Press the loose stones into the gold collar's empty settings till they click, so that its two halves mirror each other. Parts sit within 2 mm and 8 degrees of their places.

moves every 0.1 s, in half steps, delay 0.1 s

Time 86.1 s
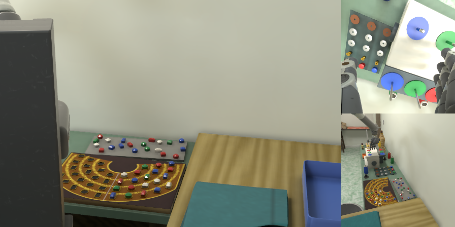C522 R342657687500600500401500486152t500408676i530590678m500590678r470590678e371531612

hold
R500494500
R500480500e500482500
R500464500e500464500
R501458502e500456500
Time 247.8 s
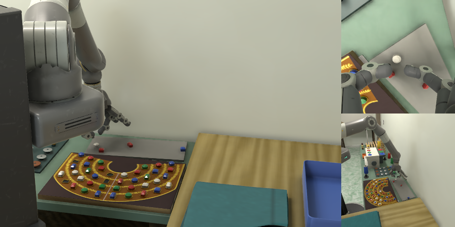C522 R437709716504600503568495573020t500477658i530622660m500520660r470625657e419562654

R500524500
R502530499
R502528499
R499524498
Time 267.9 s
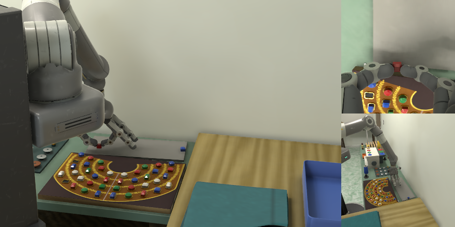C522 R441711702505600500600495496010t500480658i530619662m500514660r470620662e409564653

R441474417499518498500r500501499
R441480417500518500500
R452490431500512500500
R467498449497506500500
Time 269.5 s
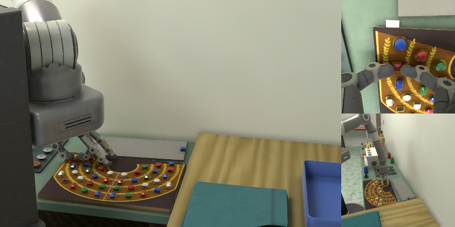C522 R425715680505600499598495481010t500480658i530618662m500514660r470617663e399556647

hold
hold
R500500500i500499500m500499500r500502499
R502496499t500500501i500502498m500500501r500501500
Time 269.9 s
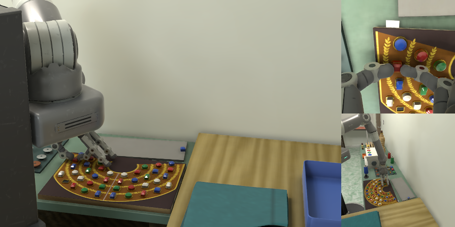C522 R425715680505600499598495481010t500480658i530618663m500514660r470618663e399556647

R502488499t500498500i500504497m500502500
R504482499500500497500t500497500i500504497m500503500
R516486497498500491500i500505496m500504500
R526492494499500486500t500500499m500503500r500504496
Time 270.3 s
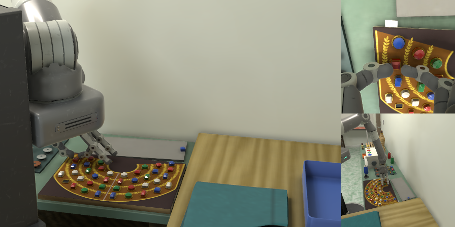C522 R426712680508600498598492481015t500478658i530620661m500517660r470617664e396554646

R520500497498500488500t500501500i500503497r500506495
R510506497i500503497r500505496
R503514497t500501500i500503497r500505496
R500522500i500505496r500505496
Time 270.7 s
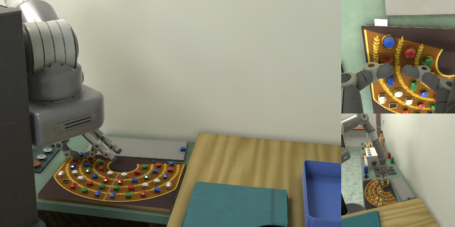C522 R429713679513599498597487481015t500479658i530620661m500518660r470620661e393556645

R500532500
R502536499
R506532498t500496506i500501499
Rt500493509
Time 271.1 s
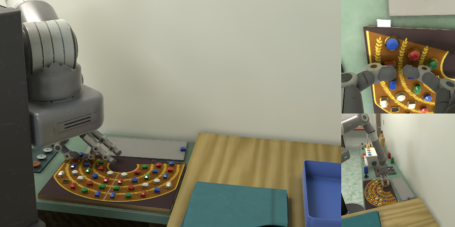C522 R428715679511599499598489482010t500485650i530625657m500518660r470622659e394558646

R510528497t500492511
Rt500490512
R510524497t500486513m500503500
R510508497t500484514r500503497e477514493
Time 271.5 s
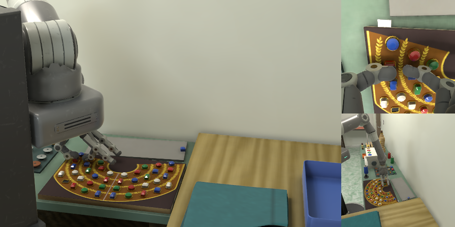C522 R428715679511599499598489482010t500485650i530625657m500518660r470622659e395558647

R512488498t500482515
R526476507499502496500t500483513
R543472519499506496500t500485509r500504497
R571478528500524497500t500493503
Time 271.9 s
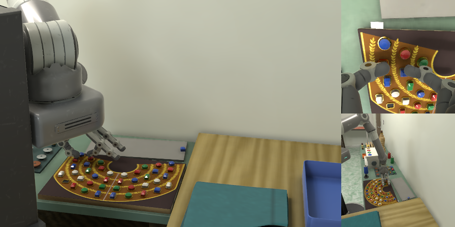C522 R434710681512599498597487479030t500468666i530625657m500521661r470623659e395555645

R589488534502542499500t500506495r500502498
R597494538502554499500t500510492
R595496539503560497500t500510493
R594496537502562496500
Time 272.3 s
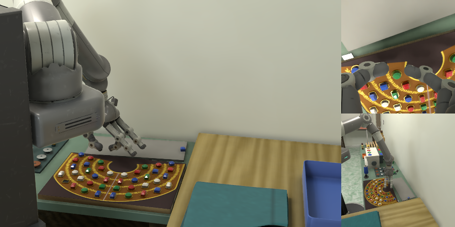C522 R452708687512599495585487449025t500472661i530625657m500521661r470625657e401559649

R597498538502562496500
R597498538503562497500
R597498538503564497500
R597496538502564496500
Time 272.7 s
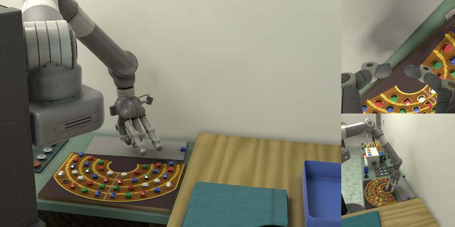C522 R476708696510599490545486412021t500476658i530625657m500521661r470625657e412574656

R594498537502562496500
R594500537502562496500
R597502538501560494500
R597504538500552497500
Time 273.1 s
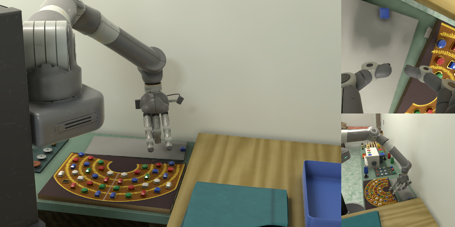C522 R494707703508599485504485401021t500476658i530625657m500521661r470625657e424584658

R590508535502542499500
R575508529502524499500
R553508521502508499500
R528504513
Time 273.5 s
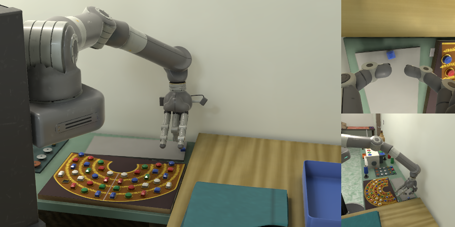C522 R513709710505598483478484404021t500476658i530625657m500521661r470625657e450599656

hold
hold
hold
R500510500
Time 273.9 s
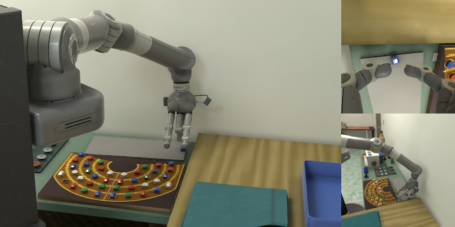C522 R515709710505598483478485404021t500476658i530625657m500521661r470625657e451599656

R500522500
R499530498
R500528500
R500524500
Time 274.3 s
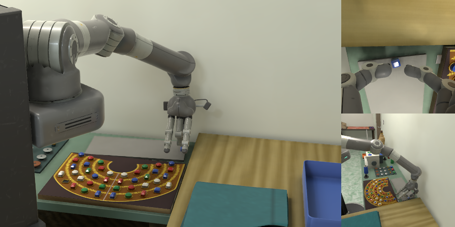C522 R515715710505598483478485404021t500476658i530625657m500521661r470625657e453604655

R500520500
R500512500
R500508500
hold
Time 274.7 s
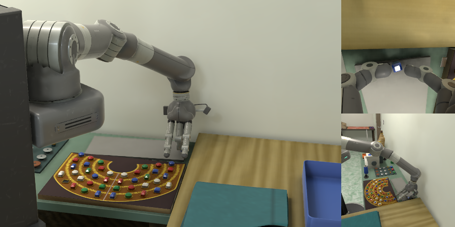C522 R515718710505598483478485404021t500476658i530625657m500521661r470625657e454606654

hold
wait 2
Rt500504500m500494500
hold
hold
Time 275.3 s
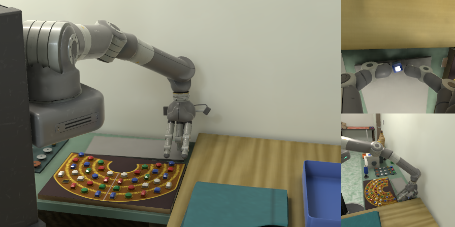C522 R515718710505598484478485404020t500477658i530625657m500520661r470625657e454606654

Rt500504499m500494499
Rt500504499m500494499
hold
Rt500500499i500499501m500498499r500499501
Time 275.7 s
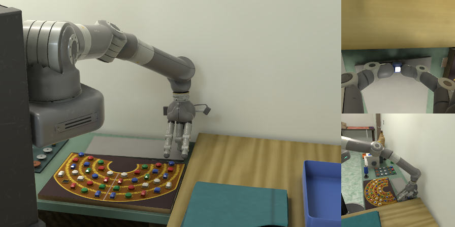C522 R515718710505598484478485404010t500481659i530625657m500514661r470625657e454606654

Ri500497503m500498498r500496503
Rr500495504
hold
Rm500499499r500497502
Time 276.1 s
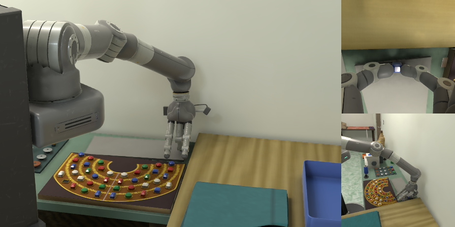C522 R515718710505598484478485404010t500480658i530623659m500514660r470621660e454606654

hold
hold
R500498500
R499492498t500501500i500499501m500498500r500500501
R487478490
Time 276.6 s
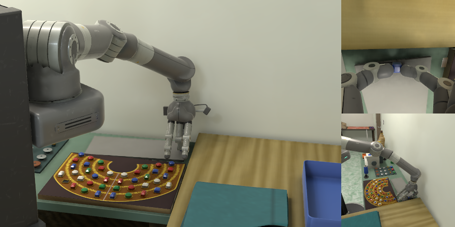C522 R515718710505598484478485404010t500480658i530622660m500514660r470618662e454605654

R471468480500498500500e434454517
R451470468500490500500m500498499r500500499e411446517
R438480455500482500500r500502498
R429488447500472500500r500501499
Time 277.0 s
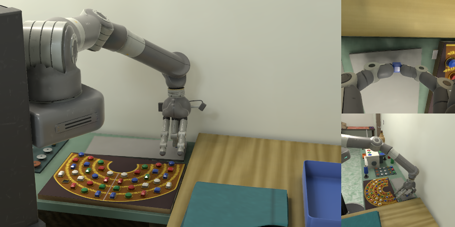C522 R509712706506599484482486403010t500480658i530621661m500513661r470618663e442597657

R421490440499458498500r500499500
R414492438497450500500
R413492436497450500500
R416492437497448500500
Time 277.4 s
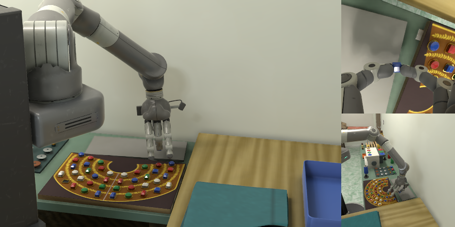C522 R491710694510599488511487401010t500480658i530621661m500513661r470617662e420582658

R416492437497448500500
R416492437497450500500e445436473
R416490437498450501500e453436471
R416490437498450501500e469432471
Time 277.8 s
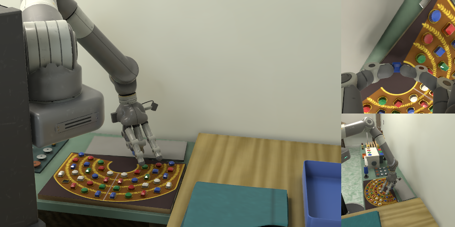C522 R470708679515599493552486416010t500480658i530621661m500513661r470617662e404562651

R419492437500450500500
R417494438500448500500
R419496437497450500500
R425496442497454500500
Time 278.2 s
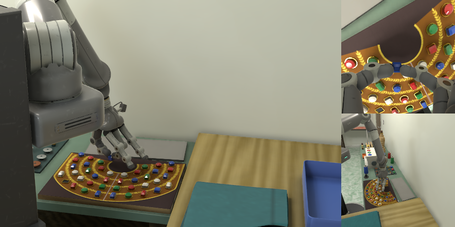C522 R453707668517599499578486439010t500480658i530621661m500513661r470617662e404550647

R437498450498462501500
R445498457498466501500
R440498454498468501500e564482503
R426500446500472503500e526494500
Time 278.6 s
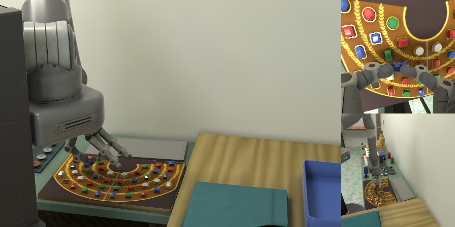C522 R438706657517598503593485466010t500480658i530621661m500513661r470617662e417540645

R429502450500482503500e494502499
R443504458e484506500
R467504475500498500500e488506502
R487502490e496504501
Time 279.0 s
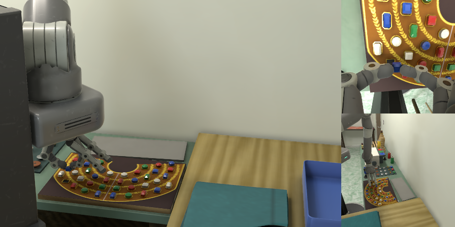C522 R423706646516599505597485480010t500480658i530621661m500513661r470617662e418539645

hold
hold
R503502500
R503516500500498500500
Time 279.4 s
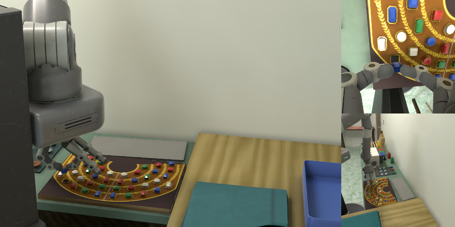C522 R422706645516599506597485481010t500480658i530621661m500513661r470617662e418540645

R503532500500496500500
R501534502501496502500
R500528500
R500520497500500500500
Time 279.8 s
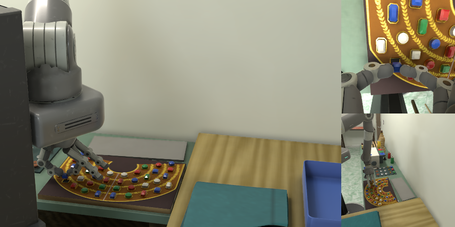C522 R422713645516599506598486483010t500480658i530621661m500513661r470617662e422547650

R500514500
R498508501
hold
hold
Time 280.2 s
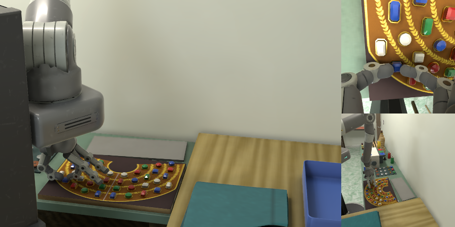C522 R422715645516599506597485483010t500480658i530621661m500514660r470617662e422549650

R500498500m500499499
R500496500t500501500m500499500
R502488499t500498500m500502500
R504482499t500497500m500503500
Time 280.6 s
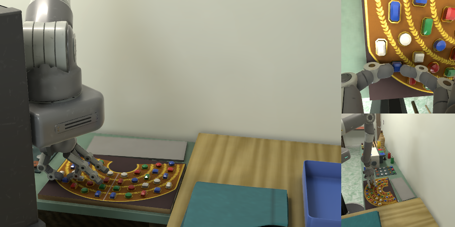C522 R422715645516599506597485483010t500480658i530621661m500514661r470617662e421548650

R517486499491500502500m500504500
R530494496484500505500t500501500i500502498m500504500r500504498
R523500500487500506500i500503497r500505497
R510506500r500505496
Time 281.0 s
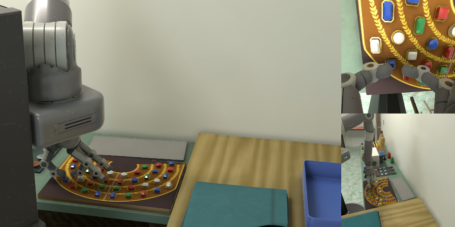C522 R426712645514599500598486484016t500478658i530621661m500517661r470619662e420545648

R502514499i500505496
R500522500r500504497
R503530500r500503497
R506536498t500497503r500504496
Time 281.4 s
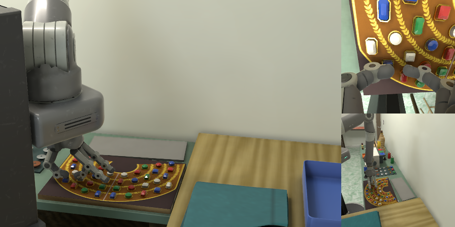C522 R426714645512599498598488484014t500482655i530623659m500519661r470621661e421547649

R509532498t500496506
Rt500493510r500501499
R513526497t500492512
Rt500491513
